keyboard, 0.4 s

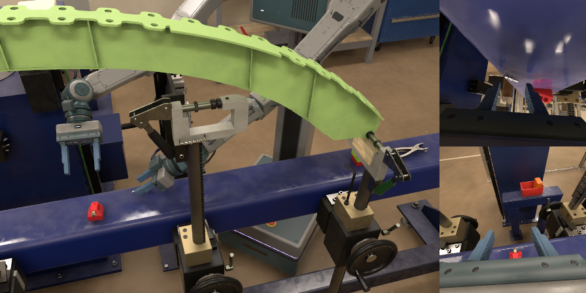R -360 752 801, 15 56 -82, -98 0 -18, 65. L -242 911 897, -80 60 -1, 2 2 -100, 44. Camera 936, 0 65 76, 100 0 0

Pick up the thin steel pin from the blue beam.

L> a1 f10
